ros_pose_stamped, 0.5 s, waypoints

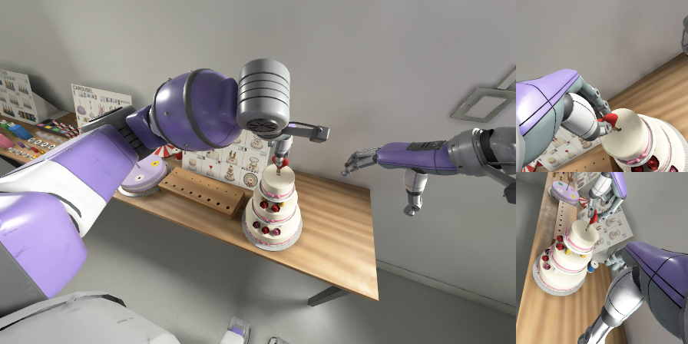R 385 -131 340, 0 0 -100, 50 87 0, 96, tips 15 -19 119, 21 113 120, 4 113 121, -13 114 118. L 411 82 337, 0 0 -100, -100 -1 0, 6, tips 15 -36 124, 23 -57 126, 6 -58 125, -10 -43 56. Base. Head 20 48. Camera 99 27 635, 63 23 -74, 34 -94 0
right_pose: {position: {x: 0.3853, y: -0.1307, z: 0.3401}, orientation: {x: -0.259, y: -0.966, z: -0.002, w: 0.001}}
right_gripper: {position: 0.0960}
right_thumb: {thumb_x: 0.0151, thumb_y: -0.0188, thumb_z: 0.1191}
right_index: {index_x: 0.0210, index_y: 0.1129, index_z: 0.1204}
right_middle: {middle_x: 0.0041, middle_y: 0.1132, middle_z: 0.1214}
right_ring: {ring_x: -0.0126, ring_y: 0.1139, ring_z: 0.1178}
left_pose: {position: {x: 0.4111, y: 0.0816, z: 0.3370}, orientation: {x: -0.710, y: 0.704, z: 0.001, w: 0.000}}
left_gripper: {position: 0.0064}
left_thumb: {thumb_x: 0.0150, thumb_y: -0.0359, thumb_z: 0.1242}
left_index: {index_x: 0.0235, index_y: -0.0565, index_z: 0.1255}
left_middle: {middle_x: 0.0064, middle_y: -0.0580, middle_z: 0.1253}
left_ring: {ring_x: -0.0098, ring_y: -0.0425, ring_z: 0.0562}
base: {forward: 0.0000, left: 0.0000, turn_left: 0.000}
head: {pan: 0.351, tilt: 0.839}

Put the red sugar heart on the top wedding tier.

right_pose: {position: {x: 0.3853, y: -0.1305, z: 0.3402}, orientation: {x: -0.259, y: -0.966, z: -0.002, w: 0.001}}
right_thumb: {thumb_x: 0.0149, thumb_y: -0.0190, thumb_z: 0.1190}
right_middle: {middle_x: 0.0041, middle_y: 0.1132, middle_z: 0.1210}
right_ring: {ring_x: -0.0126, ring_y: 0.1140, ring_z: 0.1178}
left_pose: {position: {x: 0.4126, y: 0.0817, z: 0.3308}, orientation: {x: -0.733, y: 0.680, z: 0.003, w: -0.020}}
left_gripper: {position: 0.0000}
left_thumb: {thumb_x: 0.0163, thumb_y: -0.0479, thumb_z: 0.1208}
left_index: {index_x: 0.0222, index_y: -0.0500, index_z: 0.1233}
left_middle: {middle_x: 0.0060, middle_y: -0.0525, middle_z: 0.1228}
left_ring: {ring_x: -0.0098, ring_y: -0.0417, ring_z: 0.0567}
base: {forward: 0.0000, left: 0.0001, turn_left: 0.000}
